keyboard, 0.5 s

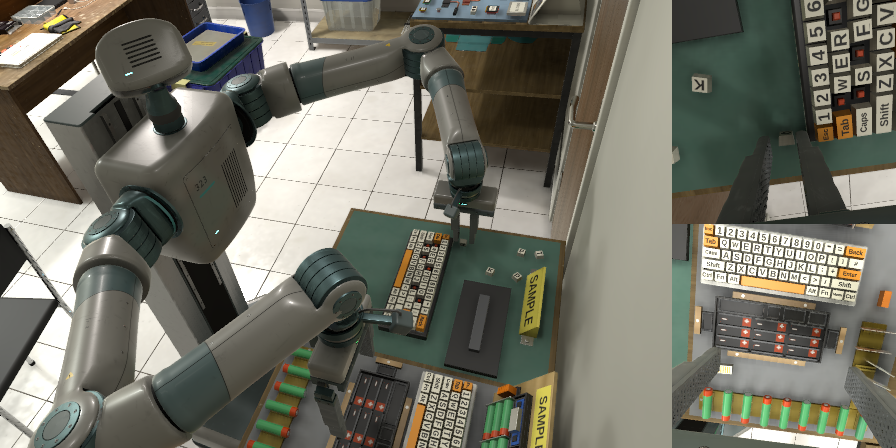R -72 756 398, 0 100 0, -34 0 -94, 128. L 184 936 862, 5 99 13, -94 0 35, 26. Base. Camera 972, -9 70 71, 99 13 0

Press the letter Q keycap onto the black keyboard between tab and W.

L> d1 f13 w1
